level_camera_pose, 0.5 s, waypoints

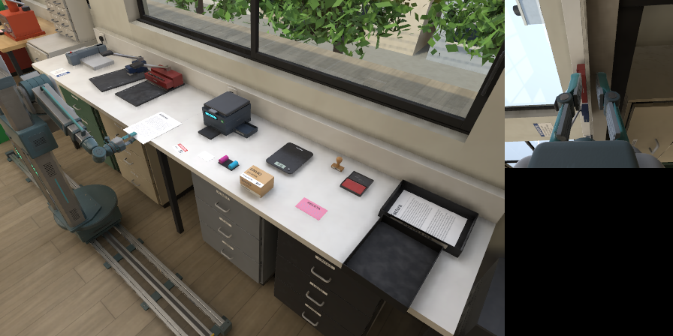R -698 1099 1550, 62 1 78, -1 100 0, 19. Base. Camera 1101, 0 66 75, 100 1 0
R325775638562501578499600500019 B500500500

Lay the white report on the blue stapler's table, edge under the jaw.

R326775639562502578498600499000
